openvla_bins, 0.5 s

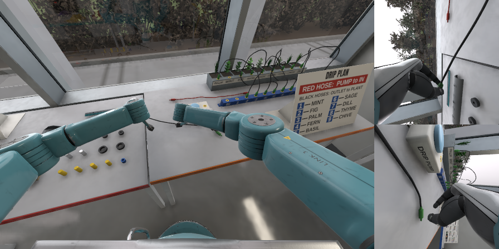R 146 8 656, 66 65 37, 43 -74 52, 10, tips 15 29 124, 15 65 125, 7 43 74. L -280 -54 633, -70 35 62, -10 81 -58, 2, tips 12 -34 125, 16 -58 126, 6 -45 66. Base. Head 0 50. Camera 554, 0 -64 -77

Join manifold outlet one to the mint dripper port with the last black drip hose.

128 128 128 128 128 128 27 128 128 128 128 128 128 128 128 128 128 128 128 128 128 128 0 129 128 128 128 128 128 128 128 128 136 179 109 128 128
